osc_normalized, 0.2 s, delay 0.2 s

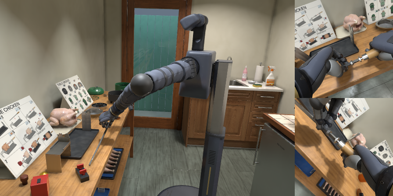R 546 171 65, 24 -8 -97, 81 56 15, 0, tips 35 80 89, 20 31 87, 5 38 68, -9 33 65, -19 31 64. L 501 302 95, 13 -35 -93, -95 -32 -1, 1, tips 14 -36 123, 23 -51 126, 5 -53 125, -10 -43 56, -22 -42 51. Base. Camera -153 1312 613, 35 -90 -27, -93 -38 4

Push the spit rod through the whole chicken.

[0.001, -0.002, 0.001, 0.000, 0.000, 0.000, 1.00, -0.017, 0.017, -0.031, 0.003, 0.007, -0.015, -0.003, -0.010, -0.022, 0.000, -0.005, -0.014, -0.005, -0.006, -0.018, 0.000, 0.000, 0.000, 0.000, 0.000, 0.000, 1.00, 0.000, 0.000, 0.000, 0.000, 0.000, 0.000, 0.000, 0.000, 0.000, 0.000, 0.000, 0.000, 0.000, 0.000, 0.000, 0.000, 0.000, 0.000]
